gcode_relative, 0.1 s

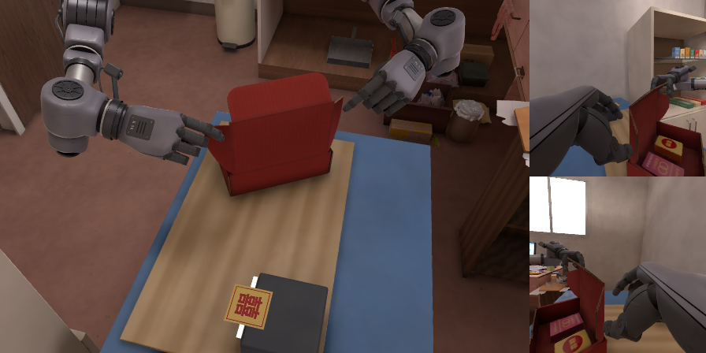R 509 -139 996, -15 69 -71, 70 58 42, 28, tips 15 16 125, 23 76 126, 5 44 74, -11 40 66, -27 38 59. L 484 147 996, -3 -71 -70, -79 45 -42, 28, tips 15 -17 124, 23 -76 126, 5 -43 74, -11 -40 66, -27 -38 59. Base. Camera 1060 -167 1515, -64 16 -75, 24 97 0

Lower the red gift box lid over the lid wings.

T1 G91 G1 X-1.4 Y7.4 Z-0.1 A-0.4 B0.7 C0.0 S28.5
T2 G91 G1 X1.2 Y-7.4 Z-0.1 A0.5 B-0.1 C-0.5 S28.0
